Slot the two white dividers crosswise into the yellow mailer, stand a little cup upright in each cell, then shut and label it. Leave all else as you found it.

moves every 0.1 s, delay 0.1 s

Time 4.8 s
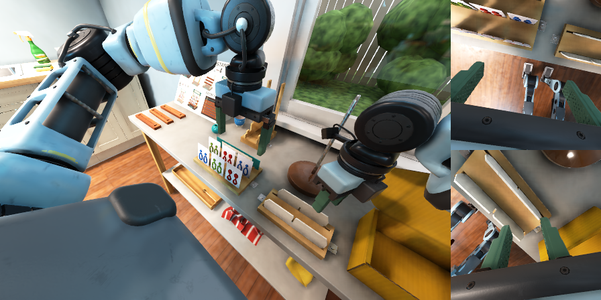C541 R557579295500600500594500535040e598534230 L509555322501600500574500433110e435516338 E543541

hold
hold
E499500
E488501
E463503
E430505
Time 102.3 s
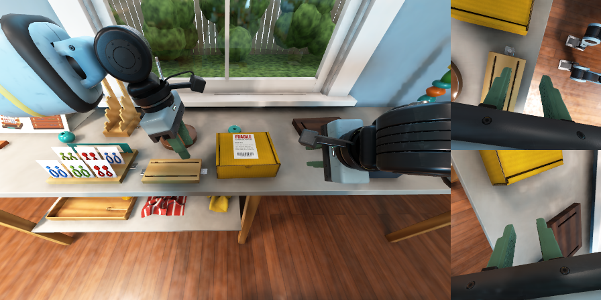C546 R554570316499578562498438578030e630527263 L476567317525597501504500400040e394525282 E500546

hold
hold
hold
hold
hold
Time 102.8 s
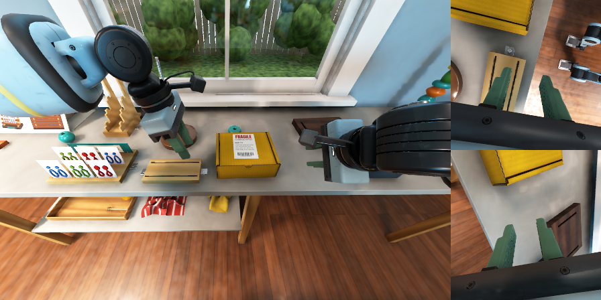C546 R554570316499578562498438578030e630527264 L476567317525597501504500400040e394525283 E500546

hold
hold
hold
hold
hold
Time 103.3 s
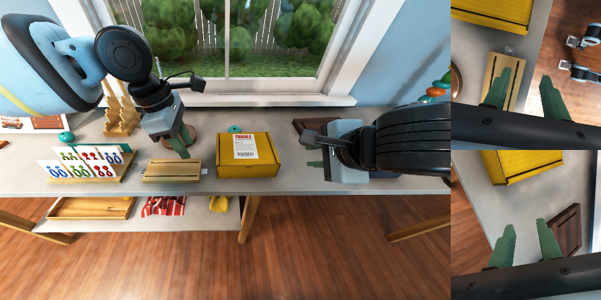C546 R554570316499578562498438578030e630527264 L476567317525597501504500400040e394525283 E500546

done
